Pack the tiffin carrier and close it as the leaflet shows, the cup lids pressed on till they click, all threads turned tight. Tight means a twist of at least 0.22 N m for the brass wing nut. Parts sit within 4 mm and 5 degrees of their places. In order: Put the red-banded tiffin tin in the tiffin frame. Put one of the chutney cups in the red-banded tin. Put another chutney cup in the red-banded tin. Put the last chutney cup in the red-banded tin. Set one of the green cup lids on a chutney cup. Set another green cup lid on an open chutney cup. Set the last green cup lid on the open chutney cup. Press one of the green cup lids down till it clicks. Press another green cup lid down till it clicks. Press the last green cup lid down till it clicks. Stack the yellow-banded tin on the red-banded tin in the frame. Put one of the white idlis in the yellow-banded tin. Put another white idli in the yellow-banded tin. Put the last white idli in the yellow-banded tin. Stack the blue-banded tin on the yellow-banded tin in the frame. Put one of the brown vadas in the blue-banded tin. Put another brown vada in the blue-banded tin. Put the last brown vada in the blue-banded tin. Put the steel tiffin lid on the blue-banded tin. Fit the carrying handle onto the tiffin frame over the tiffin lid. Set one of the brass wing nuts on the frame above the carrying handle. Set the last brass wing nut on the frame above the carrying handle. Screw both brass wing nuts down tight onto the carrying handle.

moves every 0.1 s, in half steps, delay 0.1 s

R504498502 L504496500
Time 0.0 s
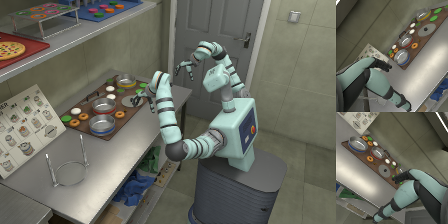C535 R527676590500600500416500554080t513490603i518589604m503590605e582659638 L477680516500600500585500447081t513510603i518411604m503410605e515685452

R507498507
R511500517498502502500
R521500538496510504500
R531502562495520508500
R541502581491528511500
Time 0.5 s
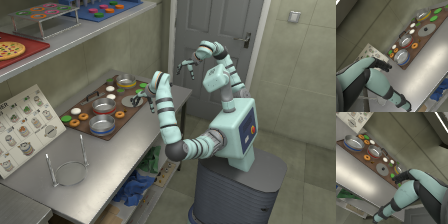C535 R530677596497600498419499558080t513490603i518589604m503590605e585660642 L477680516500600500584500446081t513510603i518411604m503410605e515685452

R548500594489534513500
R552500600489536515500
R552502600491536513500
R550500598491532511500
R548498600491530511500
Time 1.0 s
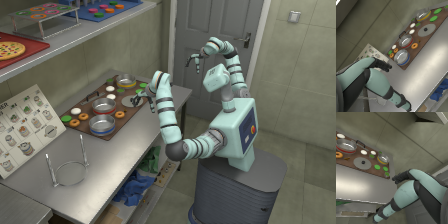C535 R542678623483598491441497581080t513490603i518589604m503590605e604666659 L478680516500600500584500446081t513510603i518411604m503410605e515685452

R550500600493526511500
R550500600495524508500
R548498600495520506500
R548498598495516506500
R548498598496514506500
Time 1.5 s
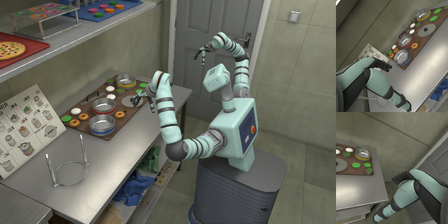C535 R555678651472595488461500592080t513490603i518589604m503590605e627677667 L478680516500600500584500446081t513510603i518411604m503410605e515685452

R548498598498512504500
R545498591500508502500
R538498579500506502500
R529496560
R519496539
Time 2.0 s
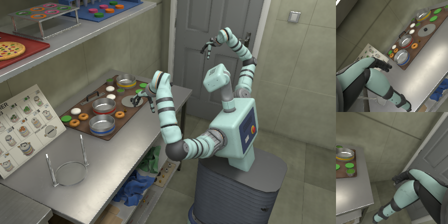C535 R566679676467594489469501595080t513490603i518589604m503590605e642687669 L478680517500600500584500446081t513510603i518411604m503410605e515685452

R512498521
hold
R502496500
R502496498
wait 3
R504494498
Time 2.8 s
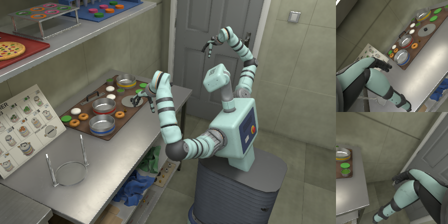C535 R568679680467594489469500595080t513490603i518589604m503590605e644689669 L478680516500600500584500446081t513510603i518411604m503410605e515685452

hold
hold
R502496498
L502500498
R502498498
Re504494498 Le500494498
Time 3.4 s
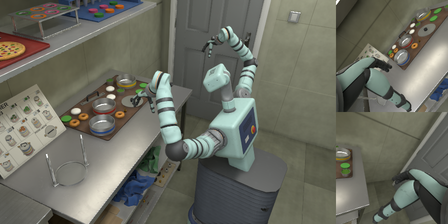C535 R569678680467594489469500595080t513490603i518589604m503590605e644689669 L478680516500600500584500446081t513510603i518411604m503410605e515686452

R502498500e510488497 L502498500e502490494
Re514484495 Le501490492
Re514482495 Le501490492
Re515480493 Le501488492
R500500500e517476493 Le503486490
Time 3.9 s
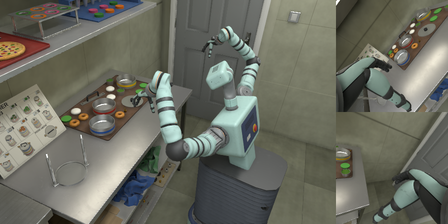C535 R569678680467594489469500595080t513490603i518589604m503590605e647686667 L478680517500600500584500446081t513510603i518411604m503410605e515684450

Re519472490 L502500498e503484488
Re521468490 Le503482488
Re521466490 Le505480488
Re521464490 L502500498e507478485
Re521460490 Le507476485
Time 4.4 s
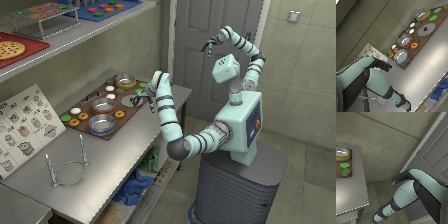C535 R569678680467594489469500595080t513490603i518589604m503590605e653678665 L478680517500600500584500447081t513510603i518411604m503410605e516679447

Re521458490 Le507474485
Re519456490 Le509474485
Re517456491 Le509472487
Re515456491 Le509472487
Re513456493 Le509472487
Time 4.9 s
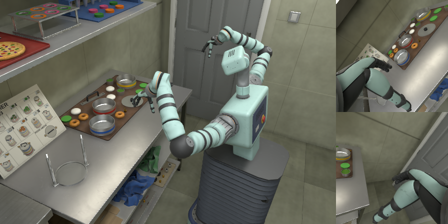C535 R569678680467594489469500595080t513490603i518589604m503590605e660667661 L478680517500600500584500447081t513510603i518411604m503410605e519672443

Re511456493 Le509470489
Re511456493 Le509470489
Re510456495 Le509470489
Re508456495 Le509470489
Re506456496 Le507472491
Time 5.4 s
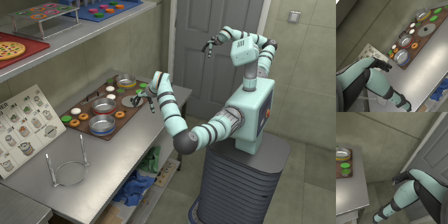C535 R568678680467594489469500595080t513490603i518589604m503590605e663654659 L478680517500600500585500447081t513510603i518411604m503410605e521664439

Re506456496 Le505474492
Re504456498 Le504476494
R502496498e502458498 L502496498e502480494
Re500460498 Le502484496
Re500462500 Le500488496
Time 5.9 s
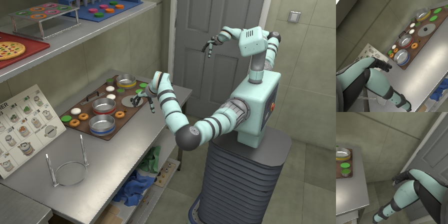C535 R569678680468594489469500595080t513490603i518589604m503590605e665642658 L477680516500600500584500446081t513510603i518411604m503410605e523657437

Re498460500 Le500488496
Re498458500 Le500488498
Re496460500 L504496500e500490498
Re496464502 Le500492498
R502496500e496468502 Le502492498
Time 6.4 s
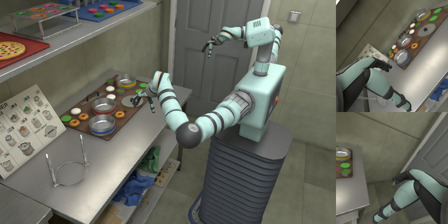C535 R568678680468594489469500595080t513490603i518589604m503590605e665631658 L478680517500600500584500446081t513510603i518411604m503410605e523654436

Re496474502 Le502494500
Re496480502 Le500496500
Re496482500 Le502494500
R504494498e498484500 L502494498e502496500
Re498490500 Le500498500
